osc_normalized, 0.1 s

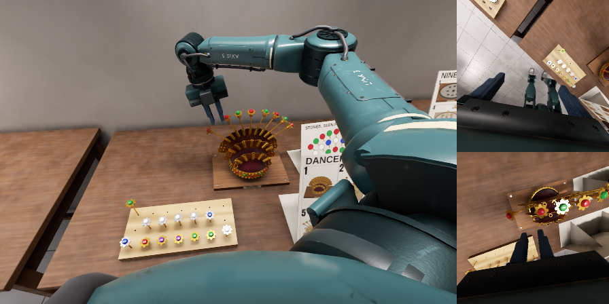R 525 -311 278, -15 -21 -97, -48 -84 26, 21. L 450 201 484, 0 0 -100, 0 -100 0, 110. Base. Head -36 46. Camera 95 -47 638, 57 -41 -72, -58 -81 0

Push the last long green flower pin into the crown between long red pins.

[-0.002, 0.137, -0.040, 0.016, -0.013, 0.007, 0.63, 0.000, 0.000, 0.000, 0.000, 0.000, 0.000, -1.00, 0.000, 0.000, 0.000, 0.000, 0.000]
